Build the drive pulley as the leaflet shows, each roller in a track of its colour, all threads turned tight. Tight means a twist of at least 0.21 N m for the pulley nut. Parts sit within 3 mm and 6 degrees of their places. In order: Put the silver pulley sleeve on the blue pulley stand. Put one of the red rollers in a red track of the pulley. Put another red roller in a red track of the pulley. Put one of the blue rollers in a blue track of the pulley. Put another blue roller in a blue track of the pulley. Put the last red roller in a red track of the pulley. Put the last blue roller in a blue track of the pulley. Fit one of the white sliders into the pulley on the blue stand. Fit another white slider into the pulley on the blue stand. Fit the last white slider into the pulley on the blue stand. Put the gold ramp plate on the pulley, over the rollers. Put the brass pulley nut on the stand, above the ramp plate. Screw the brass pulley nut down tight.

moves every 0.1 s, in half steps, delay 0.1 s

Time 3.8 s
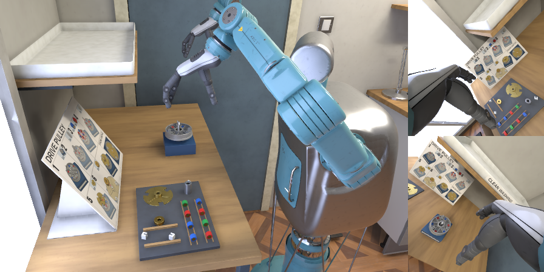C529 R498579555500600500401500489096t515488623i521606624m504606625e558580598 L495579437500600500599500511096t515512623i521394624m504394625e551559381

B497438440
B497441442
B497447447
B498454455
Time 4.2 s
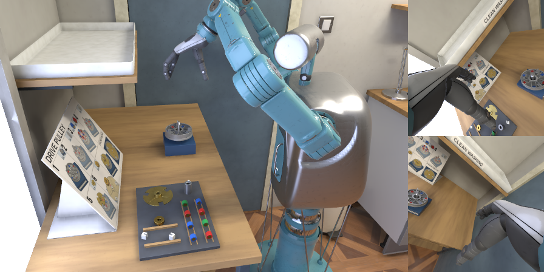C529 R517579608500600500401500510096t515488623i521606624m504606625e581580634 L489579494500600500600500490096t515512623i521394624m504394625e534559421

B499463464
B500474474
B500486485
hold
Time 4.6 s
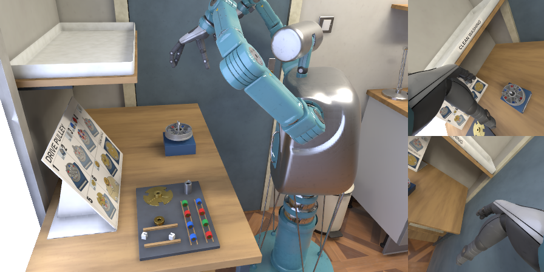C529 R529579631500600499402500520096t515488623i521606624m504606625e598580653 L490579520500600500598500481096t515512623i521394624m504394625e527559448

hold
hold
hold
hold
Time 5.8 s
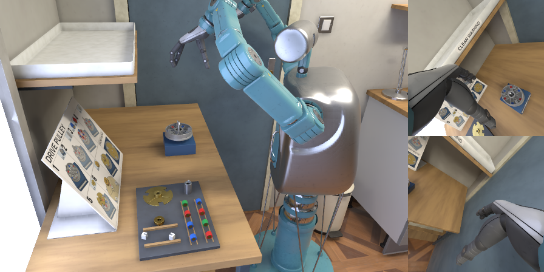C529 R530579632500600500402500520096t515488623i521606624m504606625e600580654 L490579521500600500598500480096t515512623i521394624m504394625e527559449

E645466
E642467
E627470
E602476
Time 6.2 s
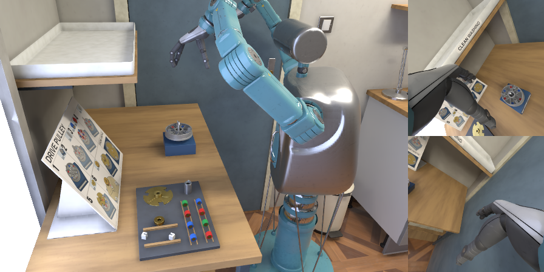C529 R530579632500600500402500520096t515488623i521606624m504606625e600580654 L490579521500600500598500480096t515512623i521394624m504394625e527559449

E568484
hold
hold
hold
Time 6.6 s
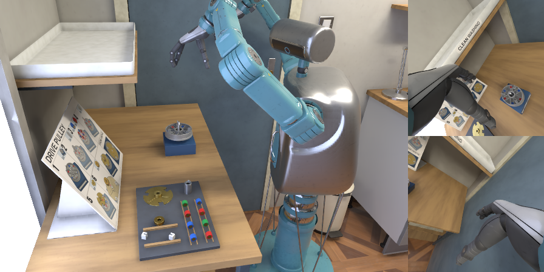C529 R530579632500600500402500520096t515488623i521606624m504606625e600580654 L490579521500600500598500480096t515512623i521394624m504394625e527559449

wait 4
Lm500501500
Li498500500m500515500
Li496500500m500547485
Li495500500m501555465
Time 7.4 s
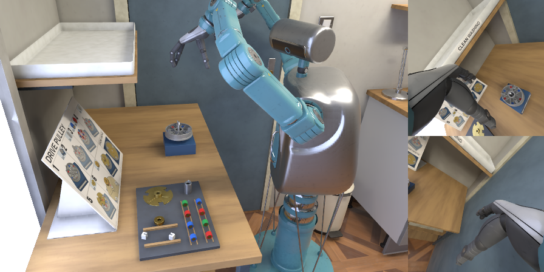C529 R530579632500600500402500520096t515488623i521606624m504606625e600580654 L490579521500600500598500480096t515512623i521394624m504397625e527559449

Lm502543453
Li498500500m502519463
hold
hold
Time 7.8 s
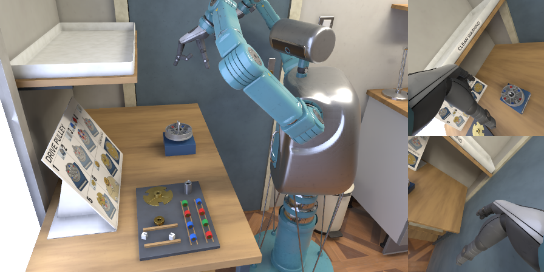C529 R530579632500600500402500520096t515488623i521606624m504606625e600580654 L490579521500600500598500480072t515512623i516396624m506455581e527559449

hold
L499516486t500495501i500505501
L499534469t500489501i500511501
L497554450500508500500t500488501i500512501
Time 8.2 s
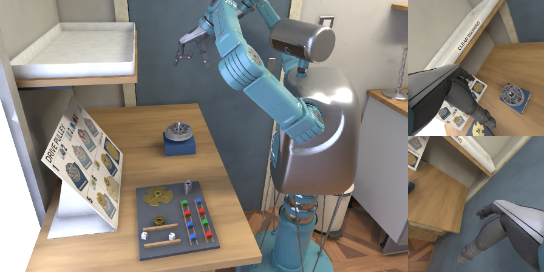C529 R530579632500600500402500520096t515488623i521606624m504606625e600580654 L491580520500600500598500480070t515511623i516396624m506457574e526560448

L496570435500516500500t500487500i500513500
L497582426500530500500t499488500i499513500
L497586422500544500500t499487500i499513500e516582394
L497588419501554498500t500487500i500513500e530590394
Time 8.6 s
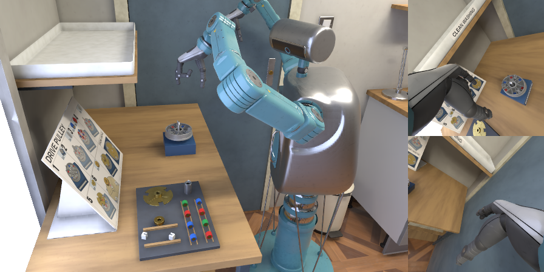C529 R530579632500600500402500520096t515488623i521606624m504606625e600580654 L490592510500600500596500471049t515497624i516410625m506457574e526571431

L497590419499560497500t500488500i500512500e541590403
L496590421498562499500t500490500i500505500
L496590421500564500500t500493500i500505500
L496590421500564500500t501496499i501507499m500500499
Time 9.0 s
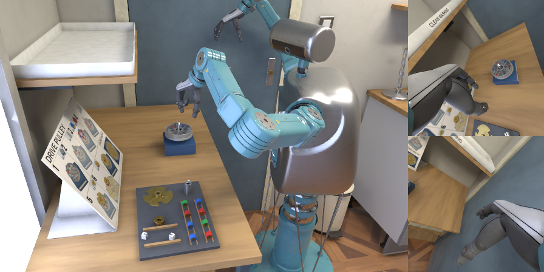C529 R530579632500600500402500520096t515488623i521606624m504606625e600580654 L489611492500600500577500436026t515482624i515426625m506457574e534590411

L496590421500562500500t501501500i500502500m500499500
L496592421500556500500t500497500i500503500
L496592424499548502500t501487498i501511498m500500498
L497586431499534502500t500498500i500502500m500501500
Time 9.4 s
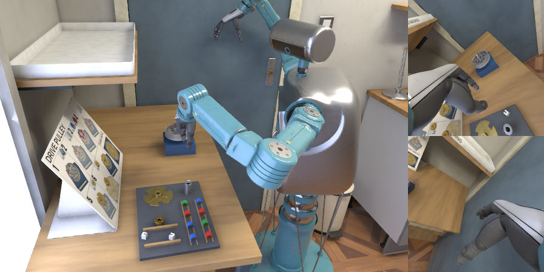C529 R530579632500600500402500520096t515488623i521606624m504606625e600580654 L488633473501600501536500407020t515478624i516430625m506456574e544603401

L498576441499520502500t500502500i500496500m500500501
L498558457i499492501
L497540473
L498520487
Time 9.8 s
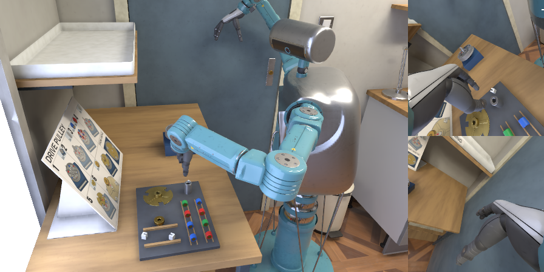C529 R530579632500600500402500520096t515488623i521606624m504606625e600580654 L488649460500600501520501402017t515475624i516431625m506456574e549607398

L499506497
hold
hold
L508510502
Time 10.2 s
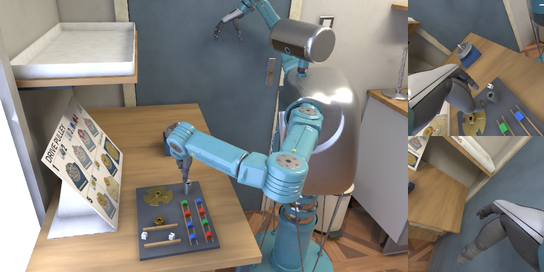C529 R530579632500600500402500520096t515488623i521606624m504606625e600580654 L488652459500600500520500402019t515476624i515429625m506456575e550608398

L515520502498502499500
L515526502
L512528503
L506528501
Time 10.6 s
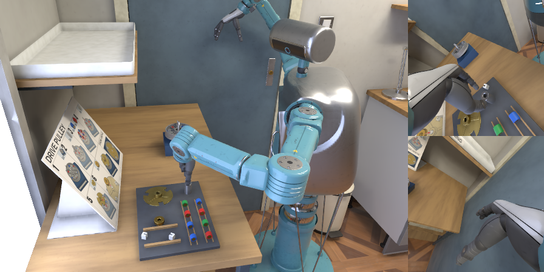C529 R530579632500600500402500520096t515488623i521606624m504606625e600580654 L490656459500600499519499402019t515476624i515429625m506456575e551609397

L504526500t500498500i500502500
L503516499t500496500i500504500
hold
L500500500t500497500i500504500
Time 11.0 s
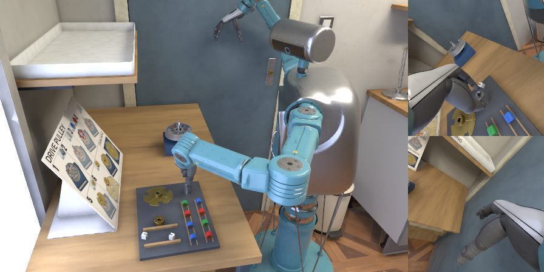C529 R530579632500600500402500520096t515488623i521606624m504606625e600580654 L491661459500600499519499402015t515474624i516432625m506456575e552609397

Lt500497500i500504500
Lt500497500i500504500
Lt500497500i500504500
Lt500499500i500502500
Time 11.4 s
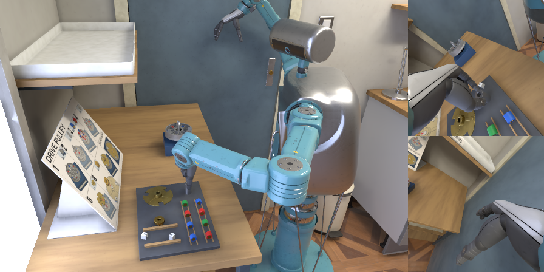C529 R530579632500600500402500520096t515488623i521606624m504606625e600580654 L491661459500600499519499402011t515471624i516435625m506456575e552609397

Lt500494498i501507498m500500498
Lt501488497i502512496m500500497
L500498500t501486496i502514495m500500497
L500488500t501485496i502514496m500500497
L500476504m500500497
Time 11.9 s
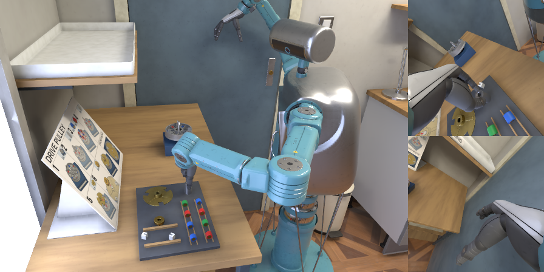C529 R530579632500600500402500520096t515488623i521606624m504606625e600580654 L491660459500600499519499402009t516470624i516437625m506456572e552609397

L496464523m500500497
L491454546m500500497
L486450571e448482525
L483450592m500500497e435476536
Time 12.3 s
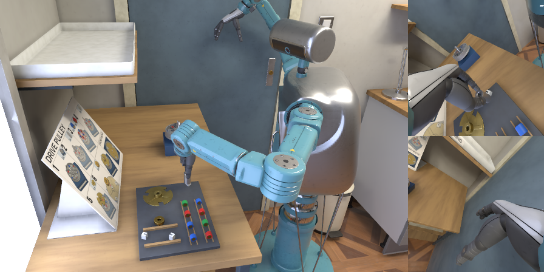C529 R530579632500600500402500520096t515488623i521606624m504606625e600580654 L490654464500600499519499402008t515470624i516437625m506456569e549608398

L481452603e431476543
L482456605m500500497e427476552
L483456608e430472559
L482458610m500499497e429474569
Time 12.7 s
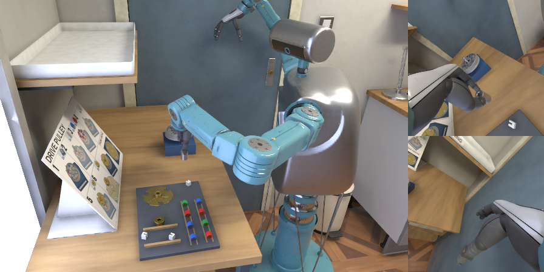C529 R530579632500600500402500520096t515488623i521606624m504606625e600580654 L486642488500600499519499402008t515470624i516437625m507456565e534603408

L482462610e436470574
L480466609
L480464609
L483470608
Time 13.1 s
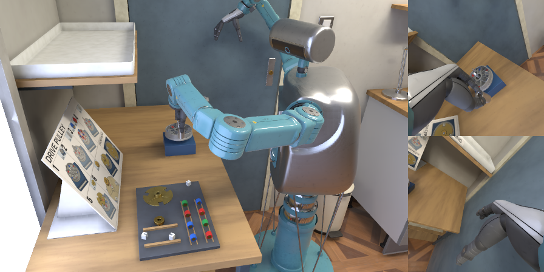C529 R530579632500600500402500520096t515488623i521606624m504606625e600580654 L482634512500600499519499402009t515470624i516437625m507455563e520597424

L483476604e462476589
L484484590e472480579
L489494566e482490559
L494504541e488496540
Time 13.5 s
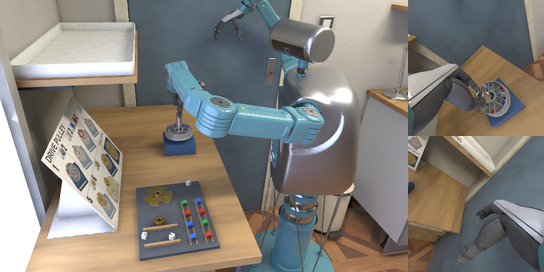C529 R530579632500600500402500520096t515488623i521606624m504606625e600580654 L478630533501600499519499402009t515470624i516437625m507455563e511592443

L496506519
hold
L500502500
hold
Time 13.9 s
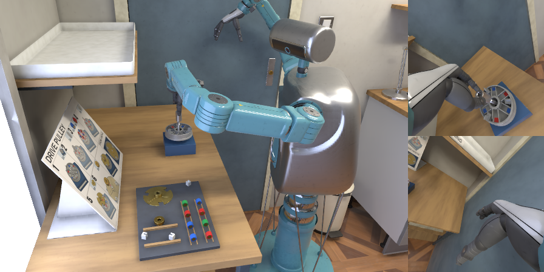C529 R530579632500600500402500520096t515488623i521606624m504606625e600580654 L478631536500600499519499402009t515470624i516437625m507455563e510591448

hold
hold
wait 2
L501498498
hold
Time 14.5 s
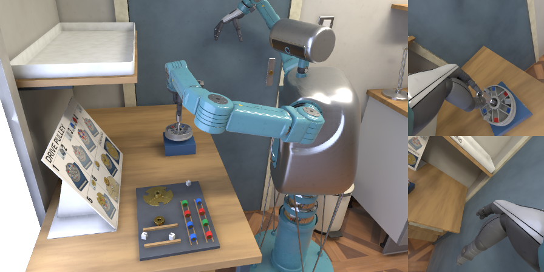C529 R530579632500600500402500520096t515488623i521606624m504606625e600580654 L478631536500600500519500402009t515470624i516437625m507455563e510592448

hold
hold
L498502499
L497506498
L497510498
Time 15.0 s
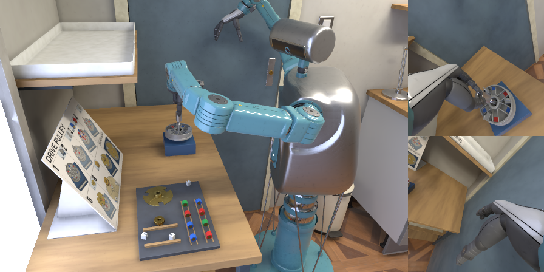C529 R530579632500600500402500520096t515488623i521606624m504606625e600580654 L478631536500600500519500402009t515470624i516437625m507455563e510592448

L500512500
L502514501
L500518500
L500528500
